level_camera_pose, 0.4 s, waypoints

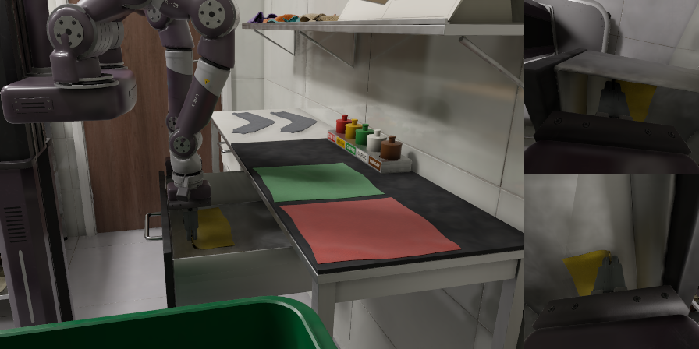R -165 464 978, 1 100 0, -98 1 -22, 3. L -212 461 1187, 0 100 1, 98 0 22, 3. Base. Camera 1208, 0 31 95, 100 0 0
R459616495501600500402501478003 L447615547500600501598500522003 B500500500

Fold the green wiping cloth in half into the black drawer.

R459616495501600500402501478020 L447615547500600501597500522020
